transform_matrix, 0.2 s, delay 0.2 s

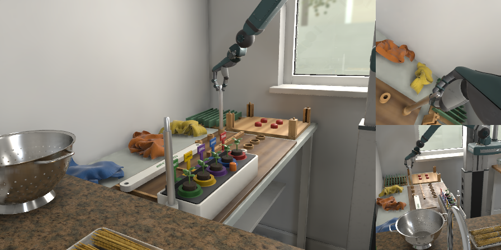R -7 -680 230, 0 0 -100, -12 -99 0, 12, tips 15 34 125, 21 61 125, 4 61 125. Base. Camera 1188 -27 427, -79 -56 -26, -57 82 -4
matrix: 0.993 -0.116 -0.003 -0.007 -0.116 -0.993 0.000 -0.680 -0.003 0.000 -1.000 0.230; gripper: 0.012; thumb: 0.015 0.034 0.125; index: 0.021 0.061 0.125; middle: 0.004 0.061 0.125
base: 0.000 0.000 0.000

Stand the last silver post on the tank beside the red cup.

matrix: 0.993 -0.118 -0.005 -0.007 -0.118 -0.993 -0.001 -0.680 -0.005 0.001 -1.000 0.226; gripper: 0.000; thumb: 0.015 0.040 0.125; index: 0.021 0.054 0.126; middle: 0.004 0.055 0.125
